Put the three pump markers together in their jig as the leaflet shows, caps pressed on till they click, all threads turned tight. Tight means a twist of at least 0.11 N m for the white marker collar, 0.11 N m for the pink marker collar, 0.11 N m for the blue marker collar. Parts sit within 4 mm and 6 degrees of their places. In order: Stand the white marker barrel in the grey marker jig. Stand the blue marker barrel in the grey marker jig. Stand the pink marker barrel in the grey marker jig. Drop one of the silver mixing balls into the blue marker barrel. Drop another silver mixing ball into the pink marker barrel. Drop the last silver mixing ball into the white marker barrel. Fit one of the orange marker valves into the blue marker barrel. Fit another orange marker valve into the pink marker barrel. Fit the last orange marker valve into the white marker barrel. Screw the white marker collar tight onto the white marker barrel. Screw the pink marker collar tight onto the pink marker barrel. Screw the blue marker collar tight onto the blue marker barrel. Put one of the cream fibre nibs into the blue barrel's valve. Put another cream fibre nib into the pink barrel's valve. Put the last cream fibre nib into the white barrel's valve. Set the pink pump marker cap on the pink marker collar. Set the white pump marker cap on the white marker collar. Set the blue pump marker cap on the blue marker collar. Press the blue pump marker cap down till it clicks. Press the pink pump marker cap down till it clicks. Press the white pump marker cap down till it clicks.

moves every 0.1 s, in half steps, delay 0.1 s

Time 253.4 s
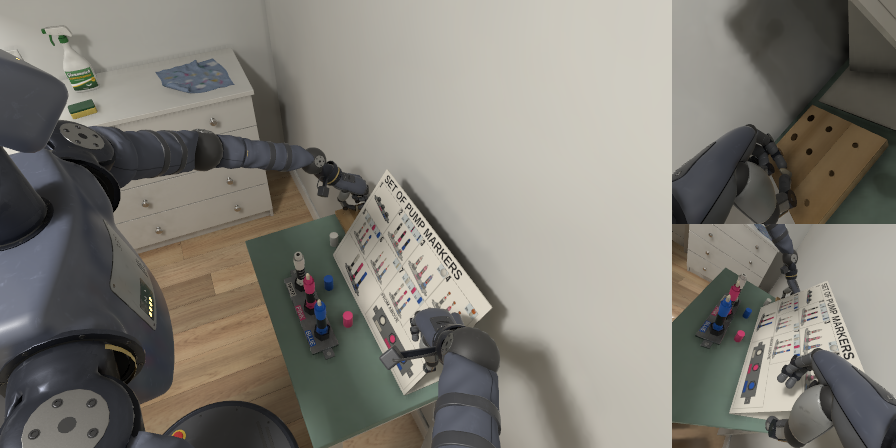C548 R534683337500600500493500600045t515516624i523577625m506577625r490540566l478540560e512617241 L510730475509600501401509494000t517465606i519444608m506456574r490460566l479461560e420647444

Lt500500499i500502498
L499502498t501497497i501504496m500500497r500499498l500499498
Lt501494496i501506496r500500497l501500497
L500498500m500500497r500500497l501499497
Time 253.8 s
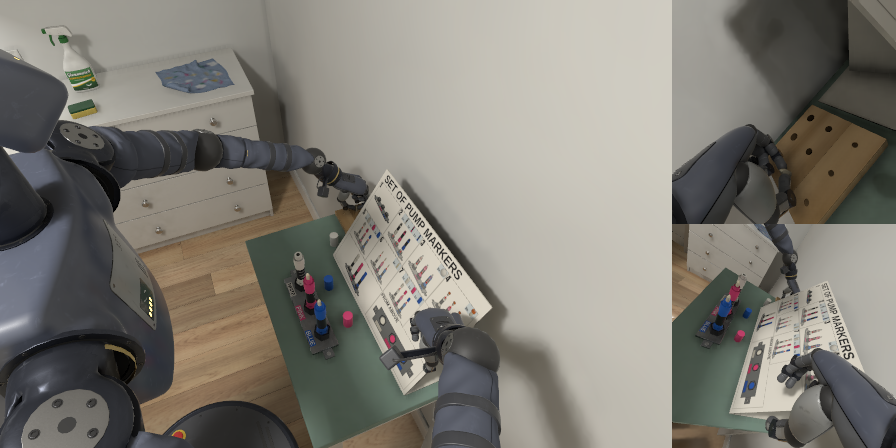C548 R534683337500600500493500600045t515516624i523577625m506577625r490540566l478540560e512617241 L510730475509600501401509494000t518465605i519446607m506456573r490460564l478461558e420647444

L500480500t501494498i501506498m500500497r500500497l501499497
L499460496m500500497r500500497
L489444478500506500500t501493497i501506497m500500497r500500497l500500498e460454539
L476436457500514500500m500500497r500500497l500500498
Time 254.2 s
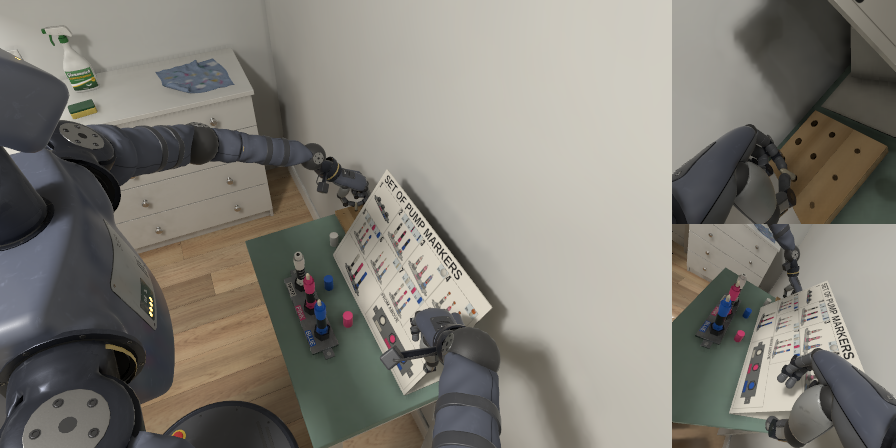C548 R534683337500600500493500600045t515516624i523577625m506577625r490540566l478540560e512617241 L510724474509600501401509494000t518465606i519446608m506456569r490460561l479460555e417645446

L465436441498522501500
L461440430498526501500m500500497r500499498l500499498
L459442427500528500500
L459446425500528500500m500500497r500499498l500499498
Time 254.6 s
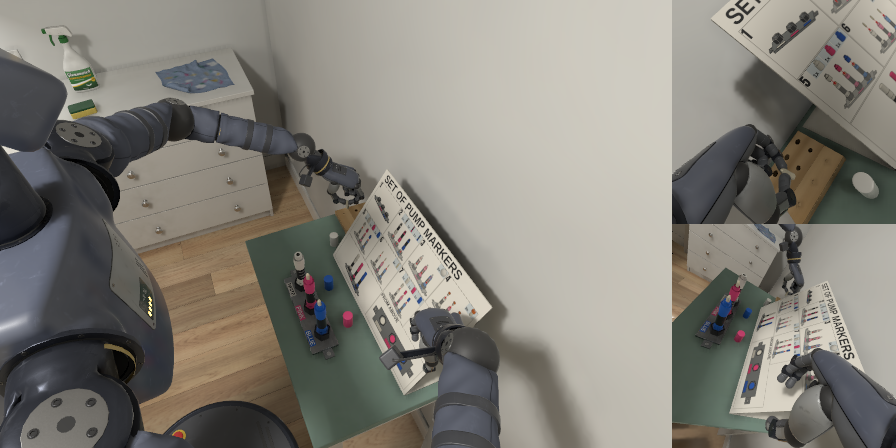C548 R534683337500600500493500600045t515516624i523577625m506577625r490540566l478540560e512617241 L502711461509600500401509510000t518464606i519446608m506456565r490459558l479459553e404634455

L459450425498528501500
L459452422498528501500
L458458420497528500500m500499499r499498499
L457464419497528500500
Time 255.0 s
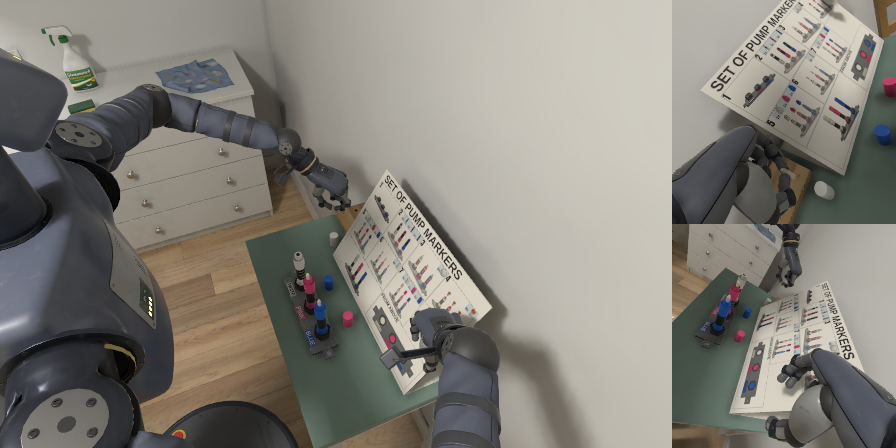C548 R534683337500600500493500600045t515516624i523577625m506577625r490540566l478540560e512617241 L493700444508600498405508530000t518464606i519446608m506456563r490459556l478458551e394627458

L455470417500528500500
L454474416500528500500e477478504
L453482414498528501500
L455488417498526501500
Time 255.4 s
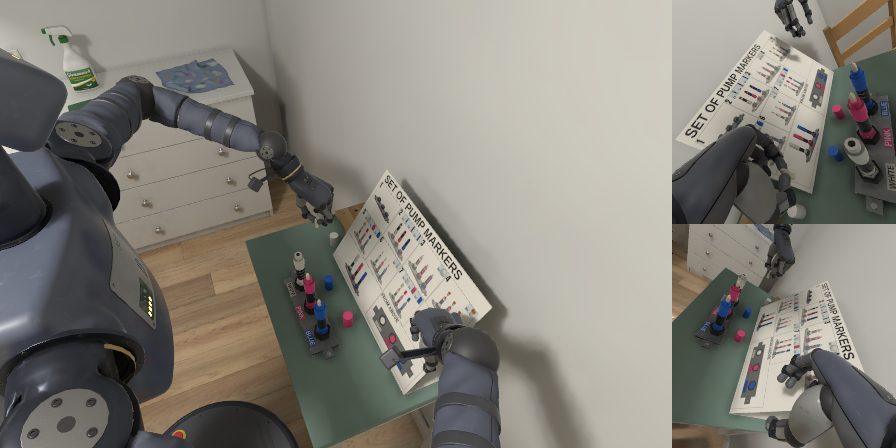C548 R534683337500600500493500600045t515516624i523577625m506577625r490540566l478540560e512617241 L483694426508600496414509549000t518464606i519446608m506455562r490457556l478458551e387623459

L461496423498518501500
L465500435498508501500
L475508456
L485514473
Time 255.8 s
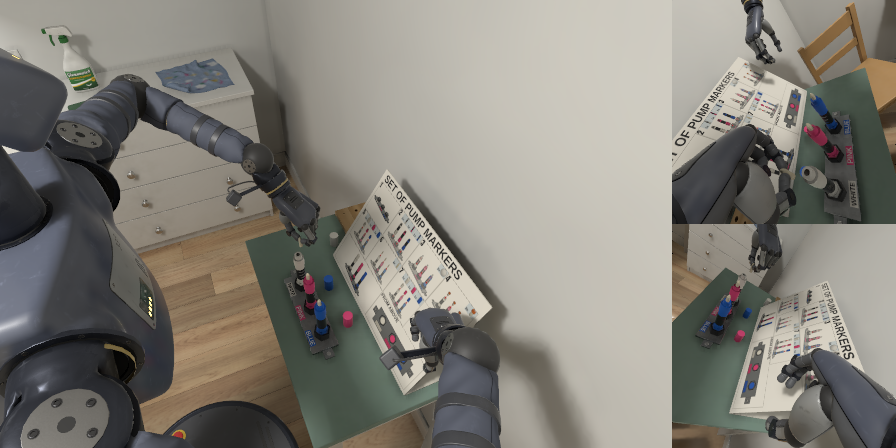C548 R534683337500600500493500600045t515516624i523577625m506577625r490540566l478540560e512617241 L474693411507600495419508559000t518464606i519446608m506455562r490457556l478458551e384622459

L494510487
hold
hold
L500504500500502503500
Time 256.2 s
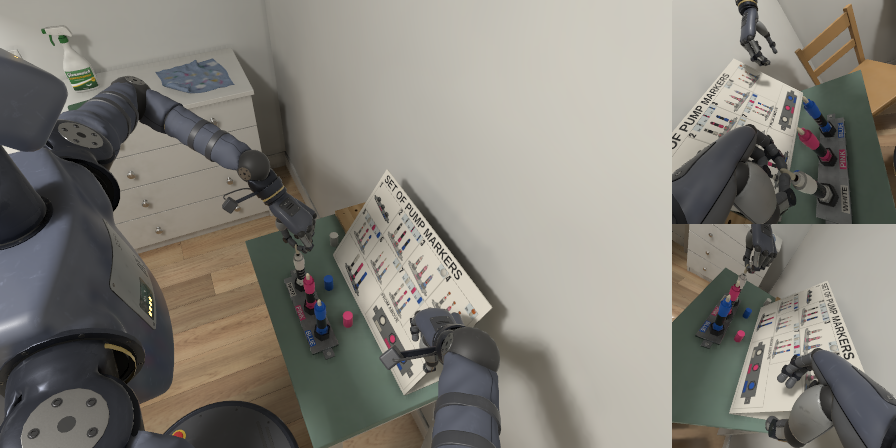C548 R534683337500600500493500600045t515516624i523577625m506577625r490540566l478540560e512617241 L473695408507600495419508559000t518464606i519446608m506455562r490457556l478458551e384623459

L500508497498502507500
L502508499
L503508500
L500506500
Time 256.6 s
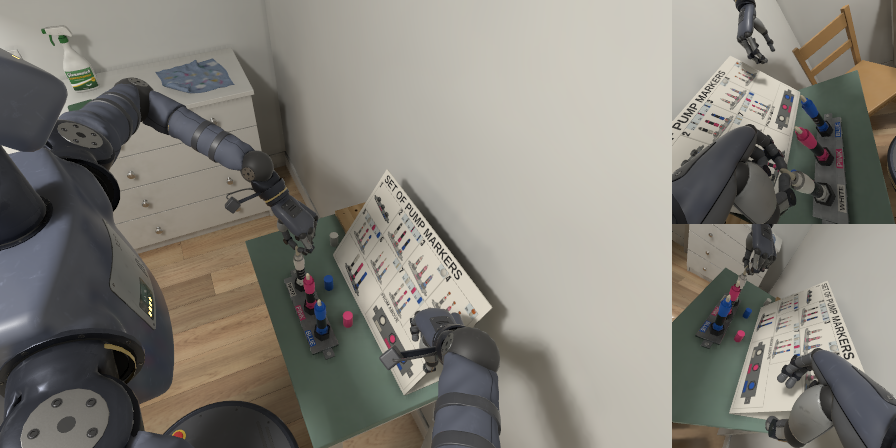C548 R534683337500600500493500600045t515516624i523577625m506577625r490540566l478540560e512617241 L473696408503600494420506559000t518464606i519446608m506455562r490457556l478458551e385624459

L499506498
hold
L500504500
hold
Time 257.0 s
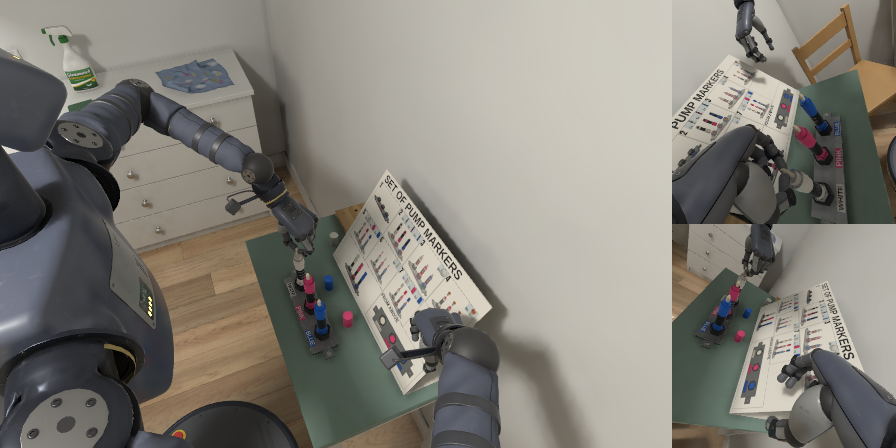C548 R534683337500600500493500600045t515516624i523577625m506577625r490540566l478540560e512617241 L473697408503600494420506559000t518464606i519446608m506455562r490457556l478458551e386624459

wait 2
Ri500502500m500499500
Rt500494501i499509501m499490495
Rt500483501i496519501m499475479
Rt500476499i495523499m500470460
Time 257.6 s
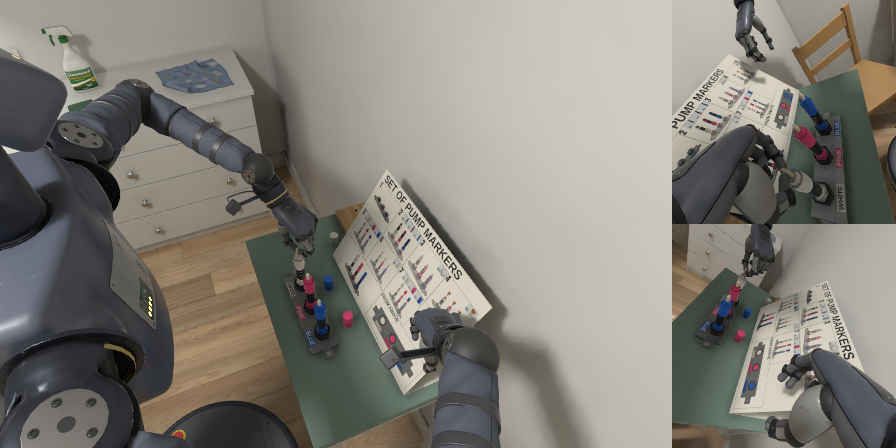C548 R534683337500600500493500600047t515515625i523580626m506574624r490540566l478540560e512617241 L473698408503600494420506559000t518464606i519446608m506455562r490457556l478458551e386624459

Rt500478498i494518497m500481462
Ri495510498m501493476
Rm501499489
Rm500499494
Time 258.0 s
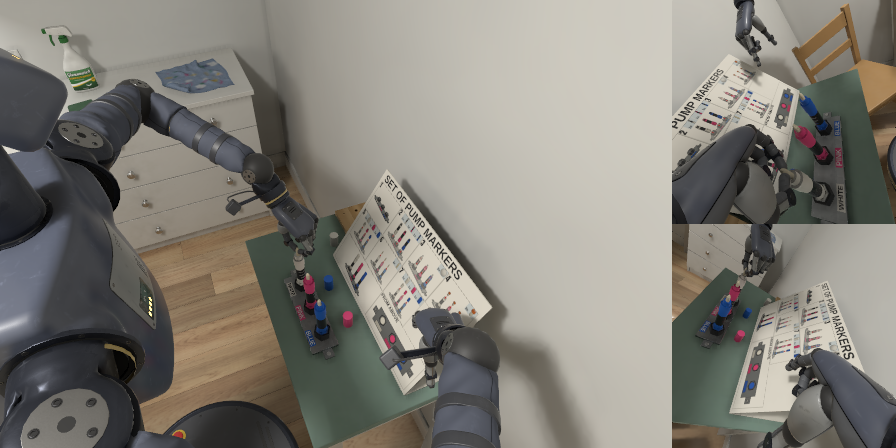C548 R534683337500600500493500600071t515489623i516605624m506544581r490540566l478540560e512617241 L473698408503600494420506559000t518464606i519446608m506455562r490457556l478458551e386624459

hold
R494506508500498500500t500513501i500493501 L500502500t500496498i501503498
R483516520500494500500t500517501i500488501m500500499 L500506500t500500501i500501500
R470530539500486500500t500515501i500488501 L500508500t500502500i500499500
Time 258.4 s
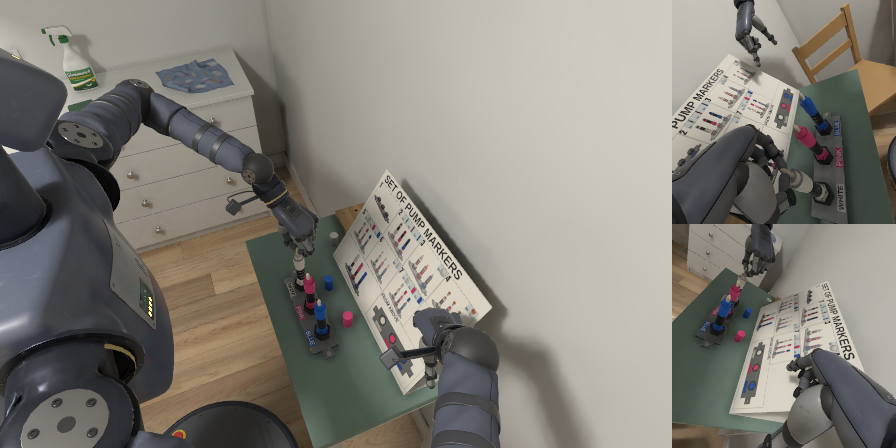C548 R534684338500600500493500600067t515491624i515602625m506543575r490540566l478540560e512617241 L473698408503600494420506559000t518465606i519446608m506455562r490457556l478458551e386624459

R459544556500480500500t500513500i500492499 L500508500t500503500i499497500
R449552567500480500500t500514500i500491499 L498508501t500504501i499496500
R445554571500482500500i500490500e513532571 Lt500507501i499490500m500501503r500501502l500501501
R442556571500482500500t500504500i500489500e509532572 L500498500t499513500i498483499m500501507r500503503l500501503
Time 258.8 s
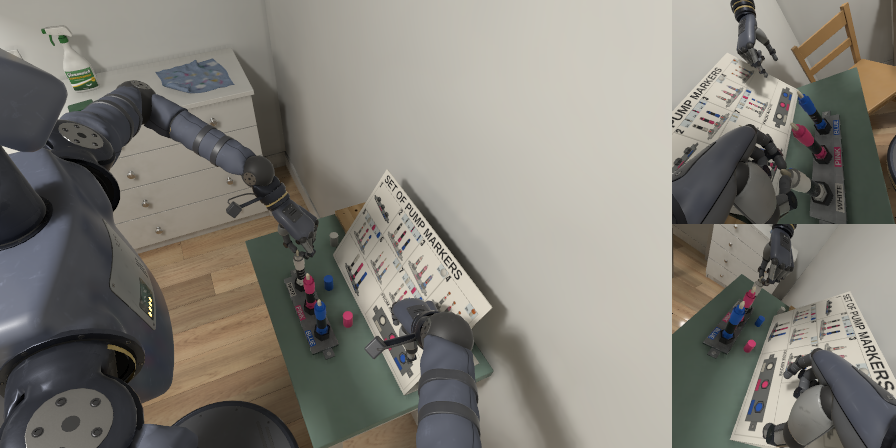C548 R525693349500600500480500598039t515511624i515587625m506544574r490540566l478540560e515623252 L473700408503600494420506559004t517468606i518443608m506455562r490457556l478458551e386625458

R444556569500486500500t500502500i500495500e504534575 Lt498513501i498483499m500501508r500502506l500501503
R444556569500488500500t500497500i500499500 L500486500t498509501m500501507r500501504l501502506
R445554571502488499500t500504500i500496500m500500499 L498472501t499504500m500500505
R447552567502488499500t500502500i500498500m501500500 L488460510501494502500r500500502l500500503
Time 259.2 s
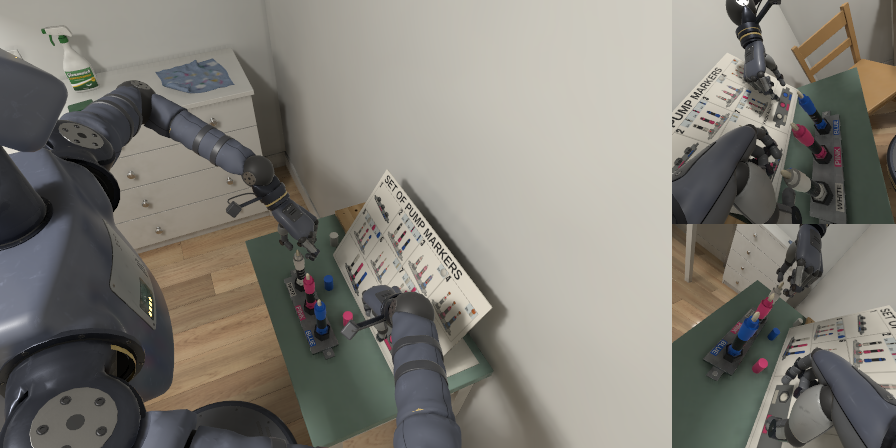C548 R513705365500600499469501595030t515516624i515578625m506544574r490540566l478540560e516631269 L473698408503600494420506559026t516482608i516424607m506457571r490460561l478460555e386625459

R451546560500490500500t500505499i500495499 L470452526503484503500t501500499r500500502l500500502
R461536547500492500500t500499500i499500500m500500501 L456448541505476503500m500500501r500500502
R471526533502494499500t500499500i500501500e489516539 L447452548505474503500r500500502
R483516520e494506524 L447460548505476503500r500500502
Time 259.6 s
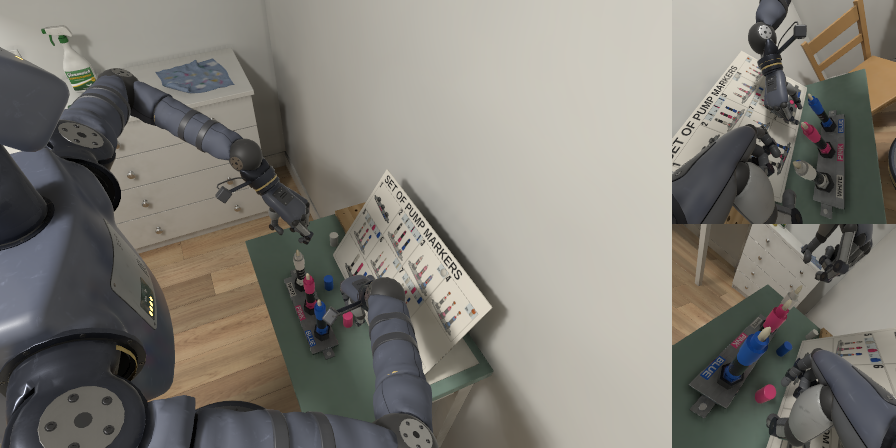C548 R503715378500600499461501592025t515519624i515575625m507544574r490540566l478540560e512639283 L467689414502600497414504550028t516483607i516423607m506456574r490460564l478461559e377617459

L454468542504480505500r500500502
L466484531503486503500
R502500499 L479504521
L488512510
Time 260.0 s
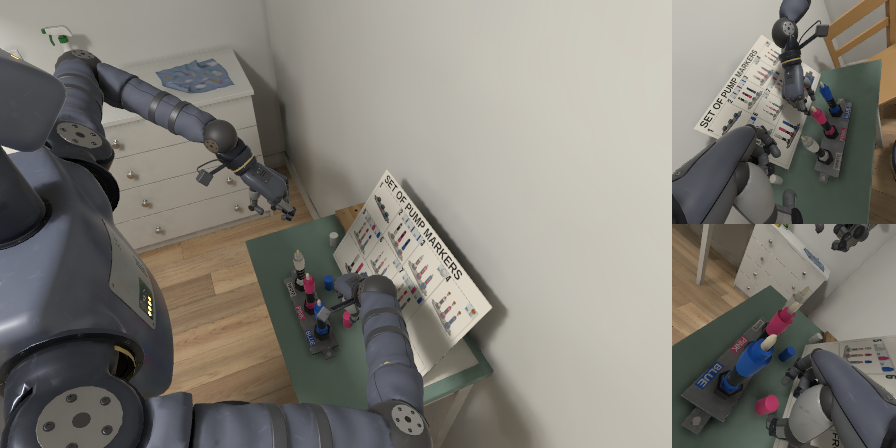C548 R500717381500600500460500592027t515518624i515576625m506544575r490540566l478540560e512640286 L457682423501600500407500537028t516483607i516423607m506457574r490460566l478461559e364606457

hold
hold
L500500500
hold
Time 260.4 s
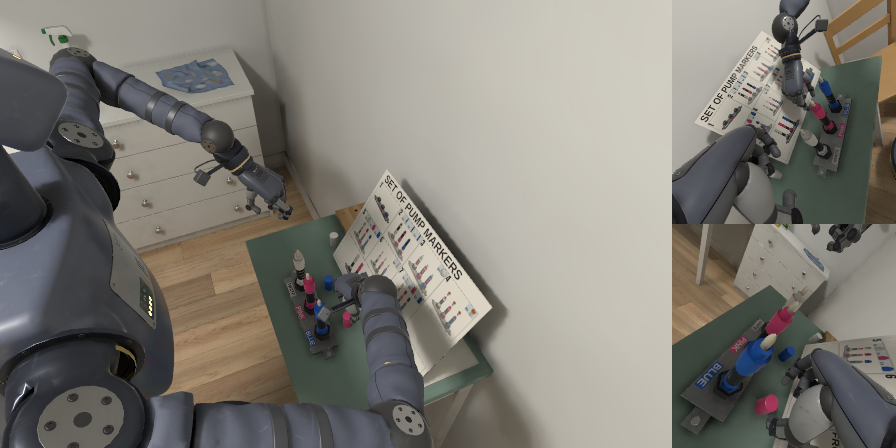C548 R500717381500600500460500592027t515518624i515576625m506544575r490540566l478540560e512640286 L456683425500600500407500536028t516483607i516423607m506457574r490460566l478461559e363605456

hold
R500514500500498500500t500505500i500495500
R500528500
R500536500i500495500
R502536499t500504500i500495500
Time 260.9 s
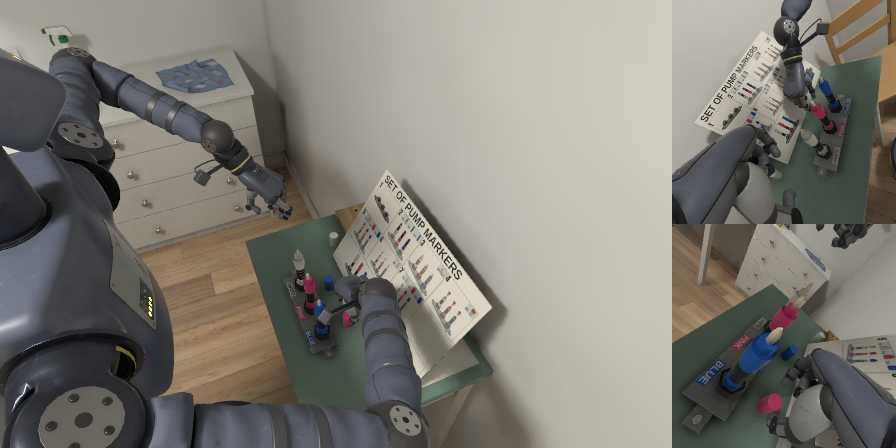C548 R500721381500600500459500591022t515521624i515573625m506544575r490540566l478540560e511642287 L456683425500600500407500536028t516483607i516423607m506457574r490460566l478461559e363605456

R500530500
R500518500t500504500i500495500
R500508500t500504500i500495500
Rt500504500i500495500
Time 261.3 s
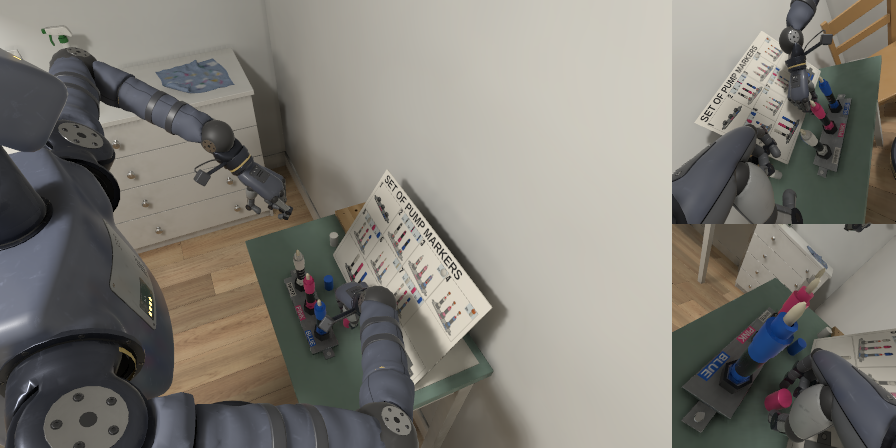C548 R500727381500600500459500591016t515525624i516568625m506544575r490540566l478540560e508646288 L456683425500600500407500536028t516483607i516423607m506457574r490460566l478461559e363605456

Rt500504500i500495500
Rt500504500i500495500
Rt500503499i500496499m500500499
R499498498t501509497i501491496m500500497r500500498l501500498
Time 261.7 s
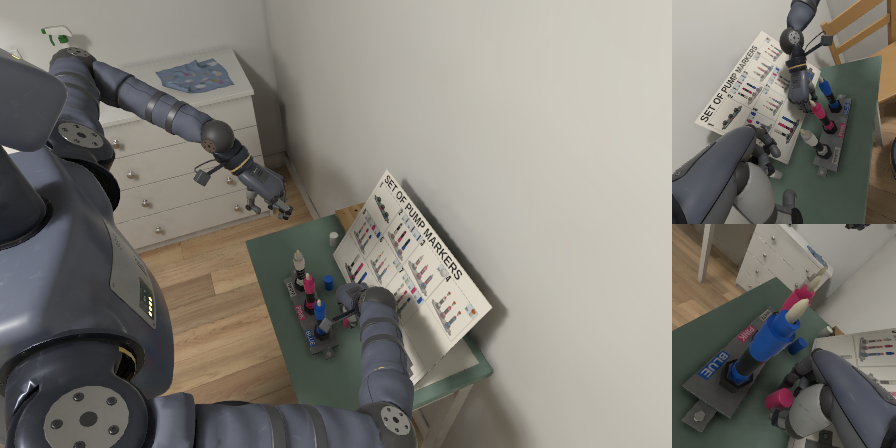C548 R501727381500600500459500591011t515528625i515563626m506544575r490540566l478540560e508646288 L456683425500600500407500536028t516483607i516423607m506457574r490460566l478461559e363605456

R499484498t501515495i502486494r500500497
R500464500t501516495i502486495m500500497l501500497
R497440503501504502500t501515496m500500497r500500497e523462490
R491422505501508502500m500500497r500500497l500500498
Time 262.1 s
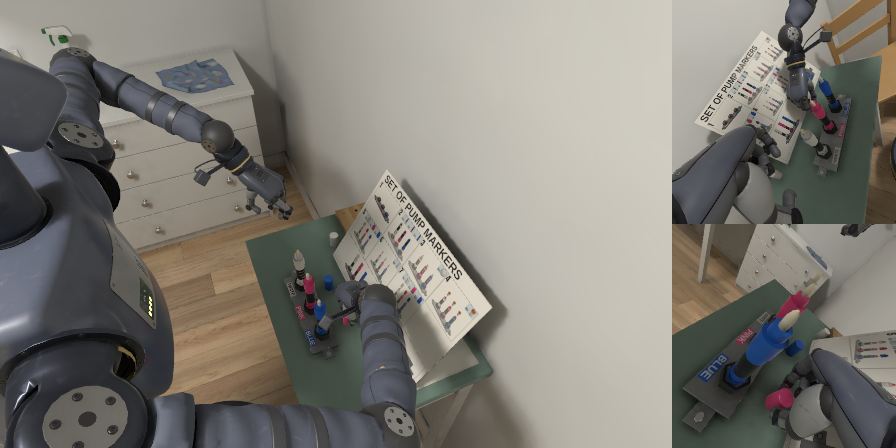C548 R500723381500600500459500591009t515529624i515562625m506544572r490540563l479540557e509644287 L456683425500600500407500536028t516483607i516423607m506457574r490460566l478461559e363605456

R482414507498512501500m500500497l500500498
R474412509498516501500m500500497r500500497l500500498
R468414515500518500500
R462418517500518500500m500500497r500501497l500501498
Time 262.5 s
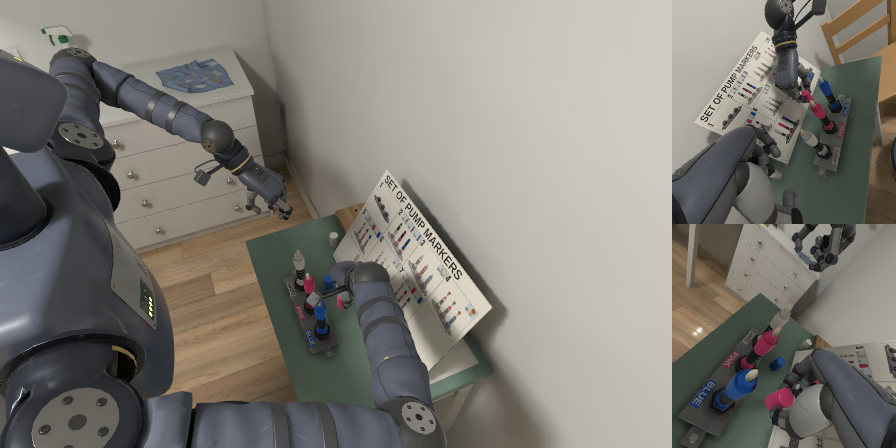C548 R497705382500600500468500595009t515529624i515562625m506544568r491540560l479540555e515633285 L456683425500600500407500536028t516483607i516423607m506457574r490460566l478461559e363605456

R454422521498522501500
R449430523498528501500m500500497r499501498l500501498
R444452524500526500500
R447474524500520500500
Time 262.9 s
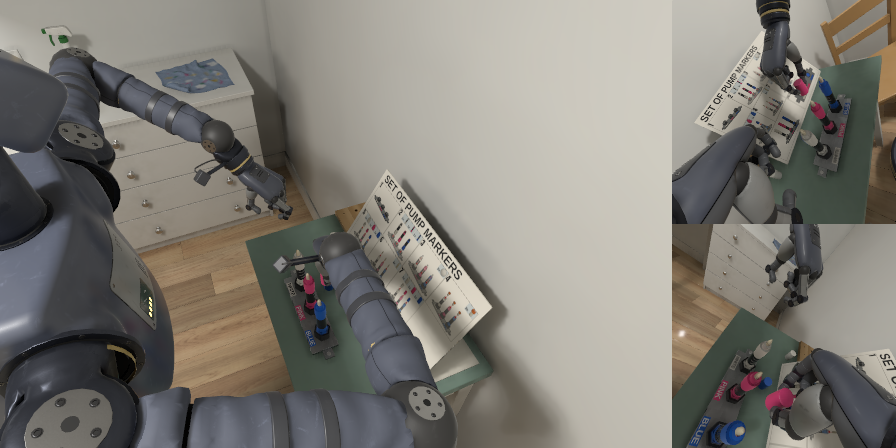C548 R487688387500600500484500599009t515529624i515562625m507544565r490541557l479541552e517627288 L456683425500600500407500536028t516483607i516423607m506457574r490460566l478461559e363605456

R462496517m500501499r500502499l500501499
R478512508
R491512502
R497504500
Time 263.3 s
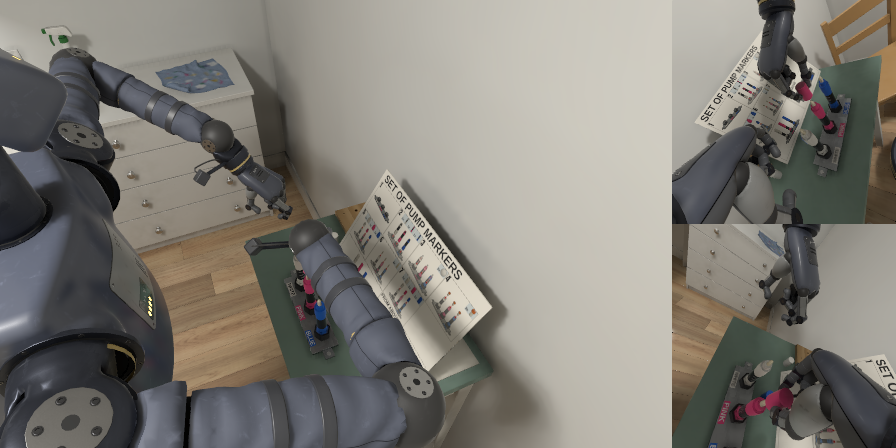C548 R479686391500600500493500600009t515529624i515562625m507545563r490543556l478542551e515629294 L456683425500600500407500536028t516483607i516423607m506457574r490460566l478461559e363605456

hold
hold
R500508500
R500514500
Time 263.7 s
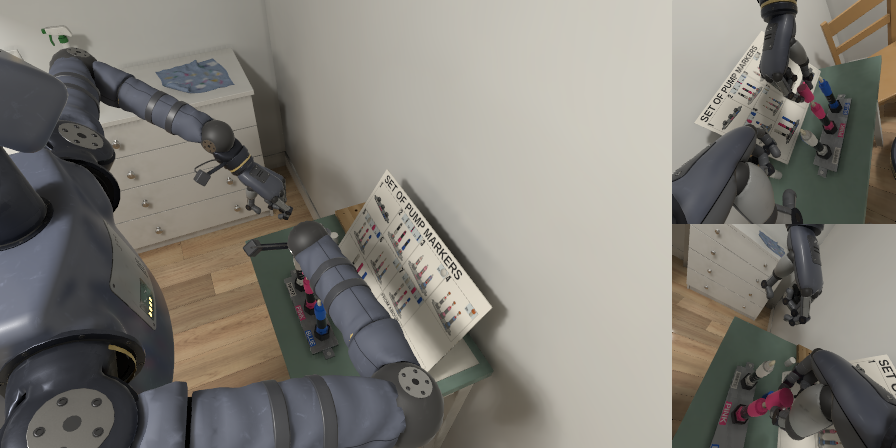C548 R478687391500600500493500600009t515529624i515562625m507545563r490543556l478542551e515629294 L456683425500600500407500536028t516483607i516423607m506457574r490460566l478461559e363605456

R502518499
R502518499
R499518498e499504498
R499514498
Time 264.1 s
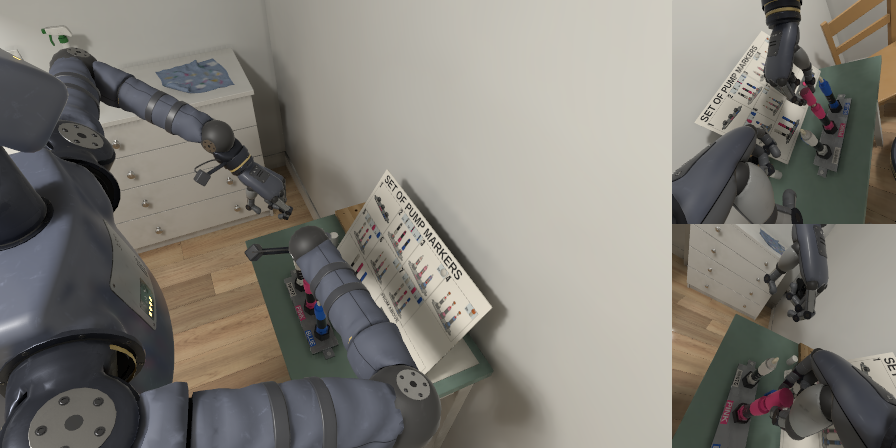C548 R479690391500600500493500600009t515529624i515562625m507545563r490543556l478542551e514632294 L456683425500600500407500536028t516483607i516423607m506457574r490460566l478461559e363605456

R500510500
R500508500
R500506500
R500506500
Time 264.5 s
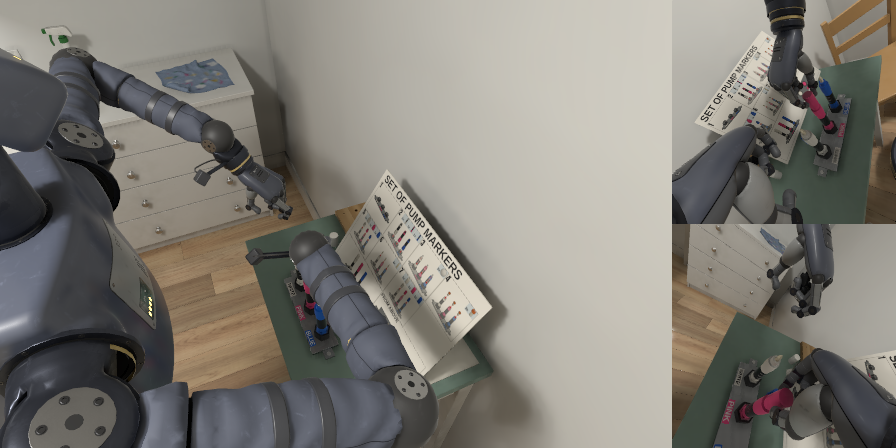C548 R478693391500600500493500600009t515529624i515562625m507545563r490543556l478542551e514632294 L456683425500600500407500536028t516483607i516423607m506457574r490460566l478461559e363605456

R500506500
R500506500
R500506500
R500506500
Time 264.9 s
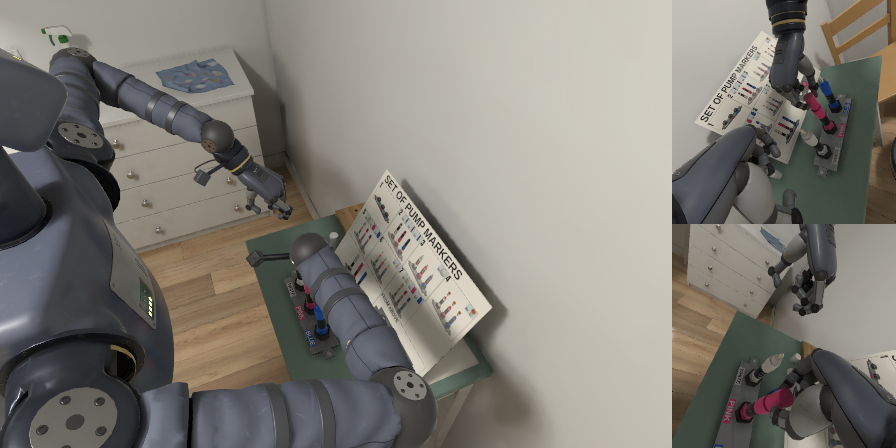C548 R478694391500600500493500600009t515529624i515562625m507545563r490543556l478542551e513633294 L456683425500600500407500536028t516483607i516423607m506457574r490460566l478461559e363605456

hold
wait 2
Lt500501501i500499502
Lt501505508i499493510
Lt501514515i498483516
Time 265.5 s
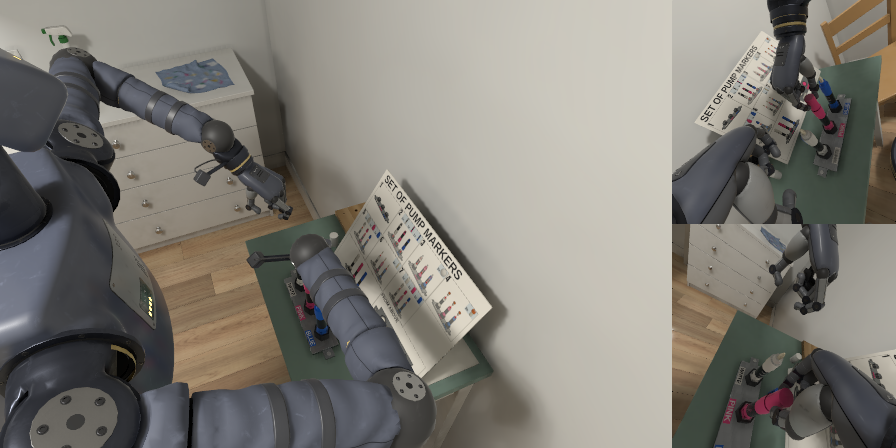C548 R478695391500600500493500600009t515529624i515562625m507545563r490543556l478542551e513633294 L456683425500600500407500536028t516483607i516423608m506457574r490460566l478461559e363605456

Lt498523514i499478513
Lt499523508i500484506
Lt499513502i501492501
Lt499505500i501496499
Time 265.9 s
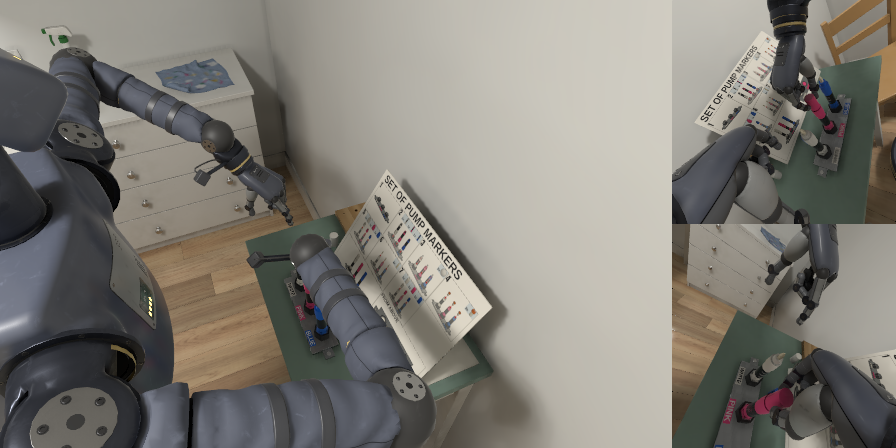C548 R478695391500600500493500600009t515529624i515562625m507545563r490543556l478542551e513633294 L456683425500600500407500536063t516506624i514399624m506457574r490460566l478461559e363605456

Lt499502499
hold
hold
Lt500501500
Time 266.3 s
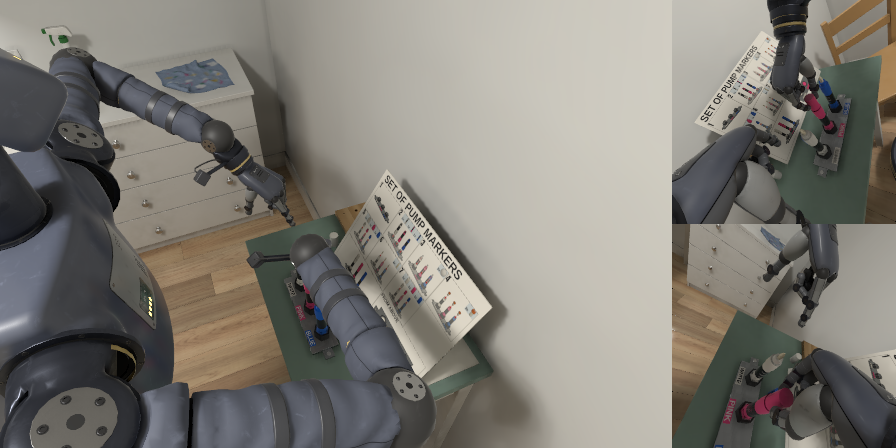C548 R478695391500600500493500600009t515529624i515562625m507545563r490543556l478542551e513633294 L456683425500600500407500536070t515511623i515395624m506457574r490460566l478461559e363605456

hold
hold
hold
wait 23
R500502500t501513497i502489497 L514498507500488500500t500498501i500505502
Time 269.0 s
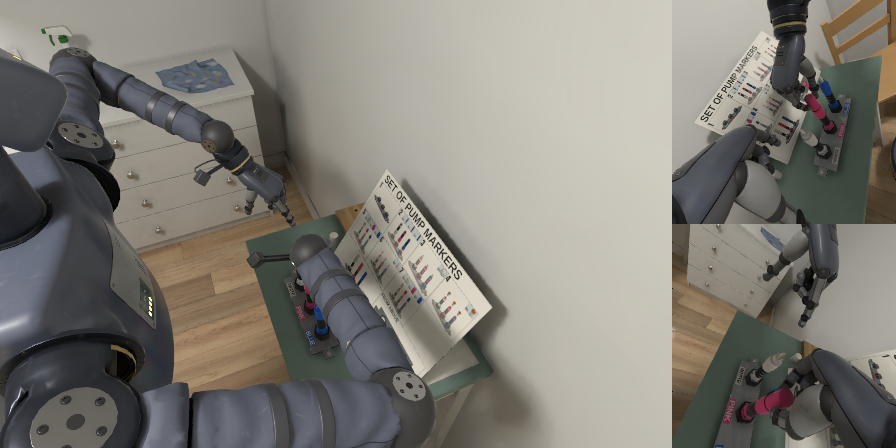C548 R479695391500600500493500600009t515529624i515562625m507545563r490543556l478542551e513633294 L456683425500600500407500536071t515512623i515395623m506457574r490460566l478461559e363605456

Rt500505499i501495499 L531496515500476500500t500489501i500518502
Rt500499500i500501500 L549496526500464500500t500488501
Rt500498500i500501500 L562500536500454500500t500487501i500512500
Rt500497500i500503500 L575504541500458500500i500510500
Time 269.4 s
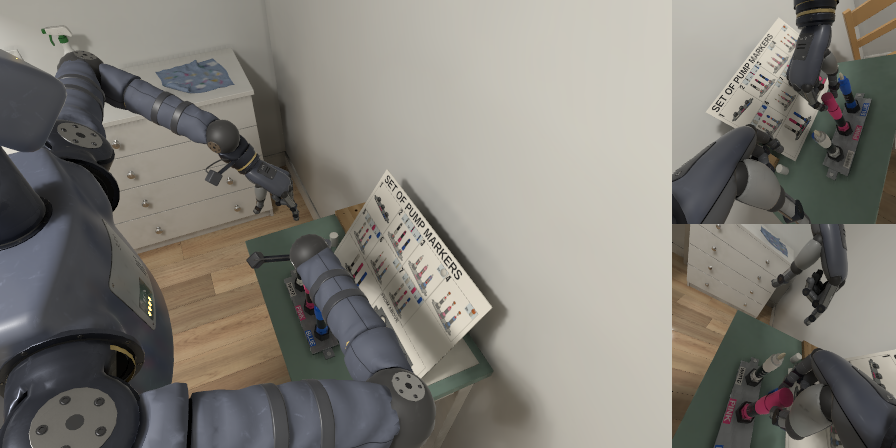C548 R478695391500600500493500600011t515528624i515563625m507545563r490543556l478542551e513634294 L462683428500600500402500521056t515505624i515411626m506457574r490460566l478461559e367608457

Rt500496500i500503500 L579512543500466500500i500511500
R500496500t500490500i499511500m500499504r500499504l501498502 L578526541500470500500t500497498i500504500e567542508
R499488498m500499506l500499503 L574540540502472499500t500492499i500504500e569540504
R500472497i500508500m500500506r500498507l500498506 L564554535502474499500t500490500
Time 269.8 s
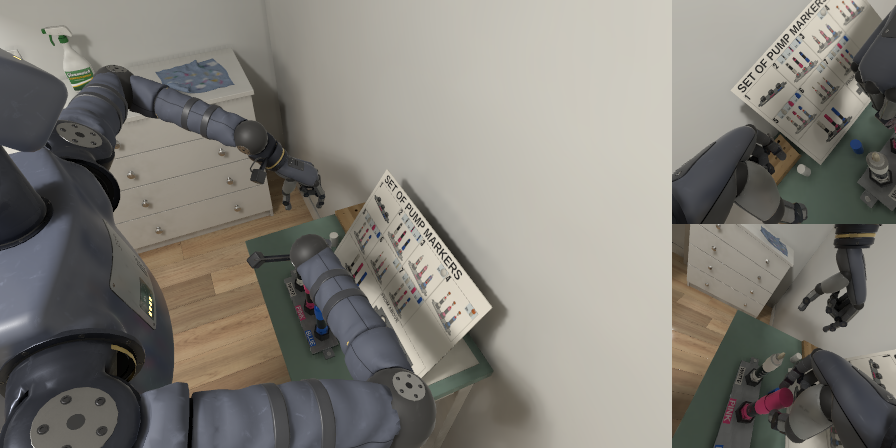C548 R478695391500600500493500600019t515523624i515569625m507545564r490543557l478541551e513634294 L478686437499600499400499493041t515496625i515421626m506457574r490460566l478461559e380617460

R505456496500502500500m500500506l500499504 L552570527502476499500t500499500i500501500
R518440484500508500500m500499505r500501503 L538580520502486499500t500496500i500506499m500500499r500500499
R536432469500516500500m500499504r500500502l501500502 L526584515t500498500i500501500m500499500r500500501
R555440450500522500500r500500502e520462443 L515580508t500496500m500500501r500500501
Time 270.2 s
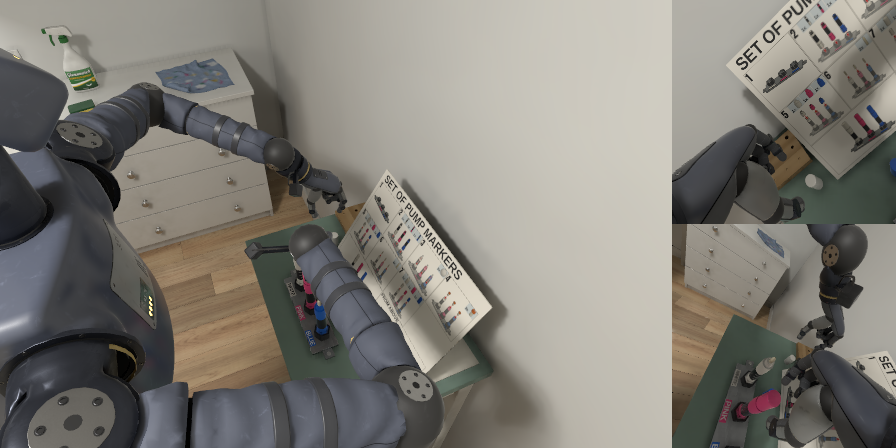C548 R480686389500600500496500600028t515517624i515577625m507544572r490541563l478539557e515629292 L491700443500600500403500476033t515489625i515424625m506457574r490460566l478461559e392628458

R567454440500526500500e518466426 L507568502t500499500i500499500m500500501
R573462435500528500500r500499501l500500501e513470420 L503550500t500495499i500505499m500500499r500500499
R573466435500528500500r500499501l500500501 L500534500t500497500i500499500m500500499
R572466436498528501500 L498518501
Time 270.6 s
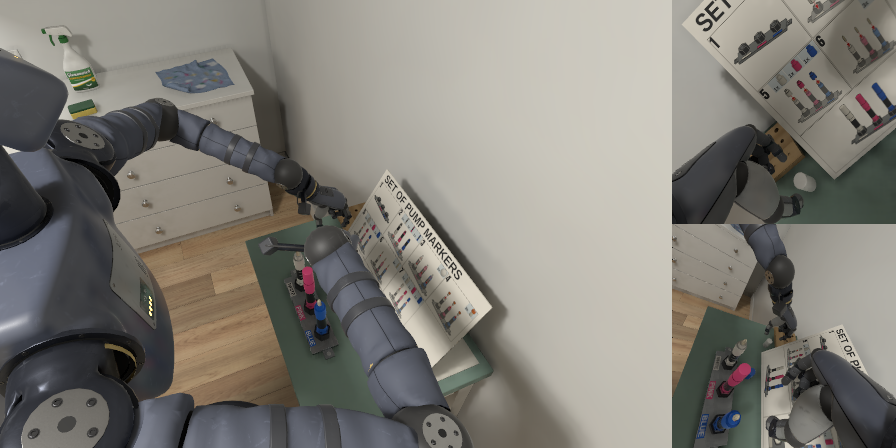C548 R494675377500600501515499599028t515517624i515577625m507543574r490541565l479539558e519622277 L493715445500600500403500477028t515485624i515426625m506456574r490460566l478461559e397635455

R573468438498526501500 Lm500500501
R567474443500520500500
R556482449499514498500 Lr500500501
R541496462499508498500
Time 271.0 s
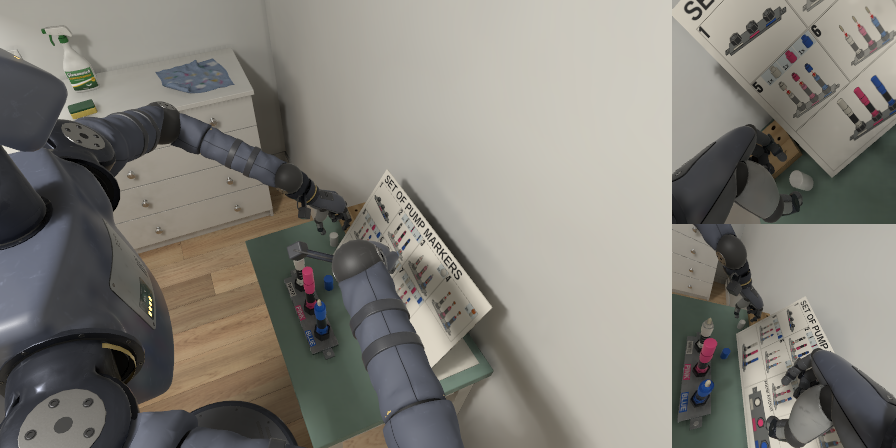C548 R510668363500600501533499594028t515517624i515577625m507543574r490540566l479539559e518617261 L493718445500600500403500477028t515483624i515424626m506456574r490460566l478461559e397636455

R526508478
R511510491 L500500500
hold
R500500500
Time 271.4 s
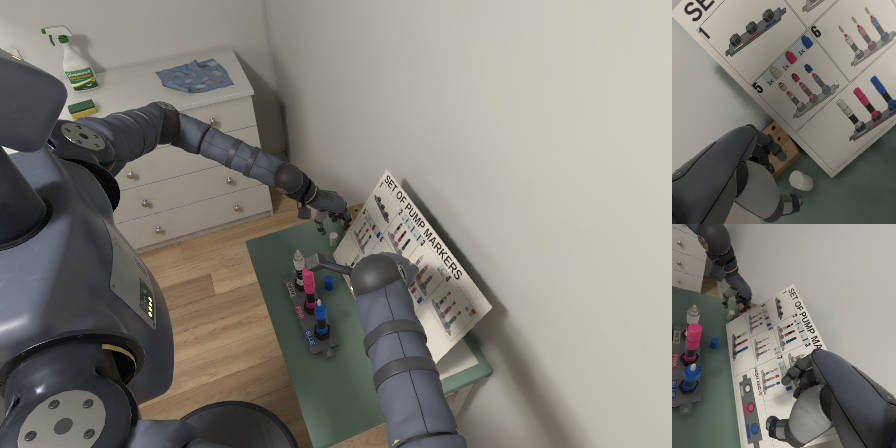C548 R516668357500600500536500593028t515517624i515577625m507543574r490540566l479539559e517617254 L493718445500600500403500477028t515483625i515423626m506456574r490460566l478461559e397636455

hold
R500500500 L500502500t500495500i500504500
L500514500i500505500
L500528500t500495500i500505500
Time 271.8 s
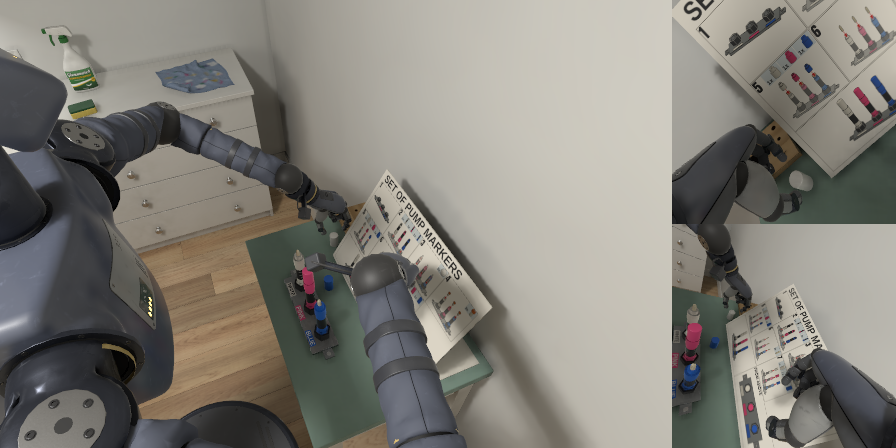C548 R516668358500600500536500593028t515517624i515577625m507543574r490540566l479539559e517617254 L493718445500600500403500477024t515481625i515425626m506456574r490460566l478461559e397636455

L500534500t500495500i500505500
L500536500i500505500
L499528498t500496500i500505500
L500518500t500495500i500505500
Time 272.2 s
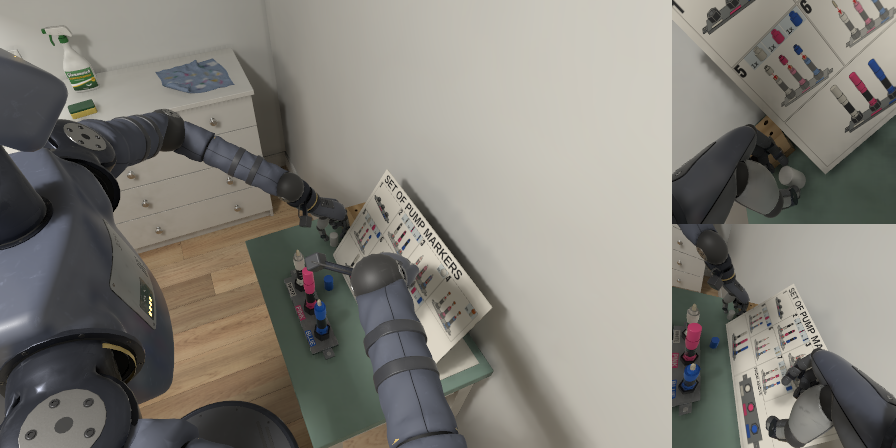C548 R516669358500600500536500593028t515517624i515577625m507543574r490540566l479539559e517617254 L493726445500600500403500477016t515475625i516431626m506456574r490460566l478461559e399640453

Li500505500
Lt500495500i500506500
L499500498t499500500i500502500
Lt500494498i501506498m500500499r500500499
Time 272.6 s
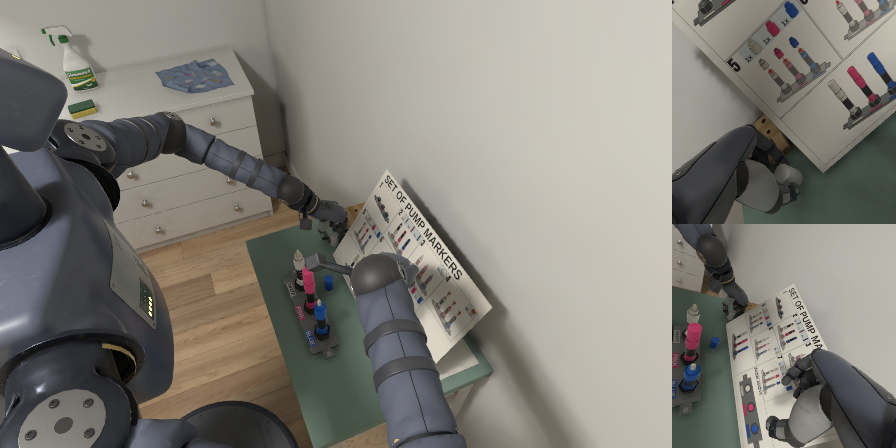C548 R516668358500600500536500593028t515517624i515577625m507543574r490540566l479539559e517617254 L493727445500600500403500477010t515472625i515436626m506456574r490460566l478461559e399641452

Lt501488496i502512496m500500497r500500497l501499498
L500498500t502483495i502515495
L500482500m500500497r500500497l501499497
L499460498i502515495m500500497r500500497
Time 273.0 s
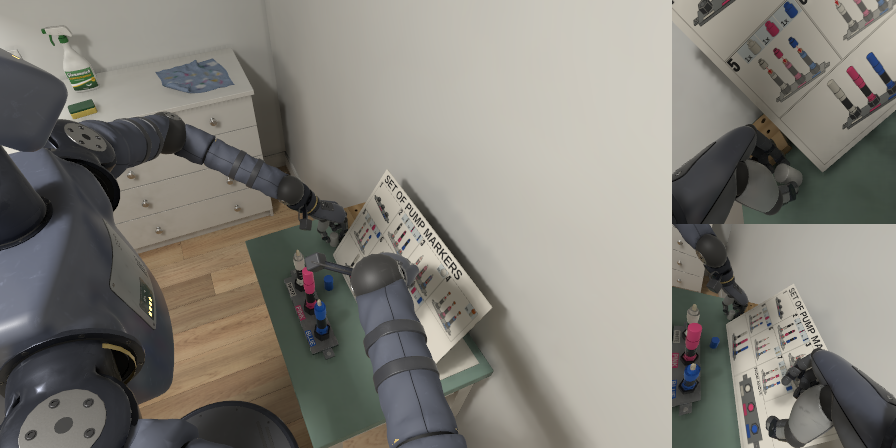C548 R516669358500600500536500593028t515517624i515577625m507543574r490540566l479539559e517617254 L493727445500600500403500477008t515470624i516437625m506456572r490460564l479460557e399641452

L496438493500506500500m500500497r500500497l500500498
L491422484498516501500m500500497r500500497l500500498
L484414472498528501500
L477416461500538500500m500500497r500499497l500499498
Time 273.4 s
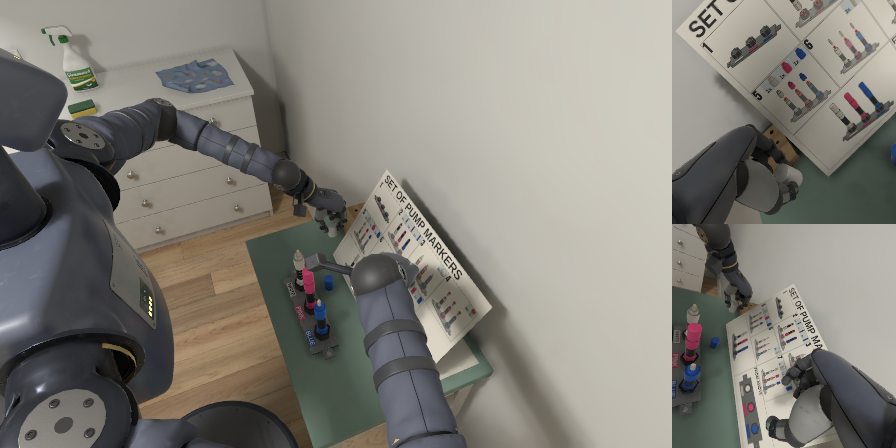C548 R516668358500600500536500593028t515517624i515577625m507543574r490540566l479539559e517617254 L492712442500600500401500485008t515470624i516437625m506456568r490460560l479460554e396634456

L472422452500542500500
L470428444498544501500m500500497r500499498l500499498e478450514
Re501492502 L467432436498546501500
L464438433500550500500m500499498r500499498l500499498
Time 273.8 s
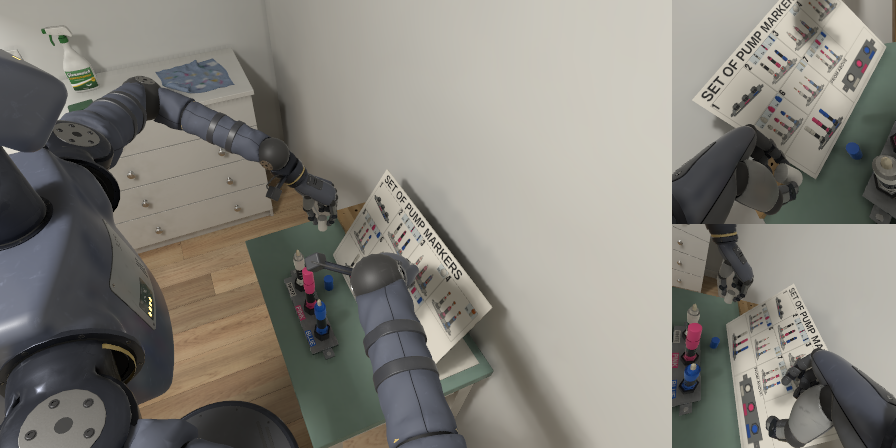C548 R516669358500600500536500593028t515517624i515577625m507543574r490540566l479539559e517617254 L485695431500600500401500516008t515470624i516437625m506456565r490459558l478459552e390623459

L460450429500552500500
L459462425498550501500
L461478430498540501500m500500499r499498499
L468492441498528501500
